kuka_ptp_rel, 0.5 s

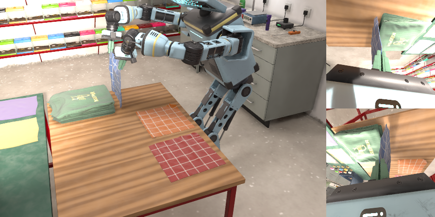R joints 129 28 -96 67 108 -71 -55, 669 -141 1065, 25 34 -91, -96 0 -26, 2. L joints 121 26 -82 65 101 -75 -54, 669 114 1062, 23 -43 -87, 97 0 26, 2. Torso joints 417. Base. Camera 999 1635 1693, -30 -81 -50, -93 36 -2

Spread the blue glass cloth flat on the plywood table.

R: PTP_REL {A1 0.02, A2 0.04, A3 -0.01, A4 0.06, A5 0.00, A6 0.01, A7 0.02}
R: GRIP(5.4)
L: PTP_REL {A1 0.03, A2 0.01, A3 0.00, A4 0.11, A5 -0.02, A6 0.00, A7 0.11}
L: GRIP(0.0)
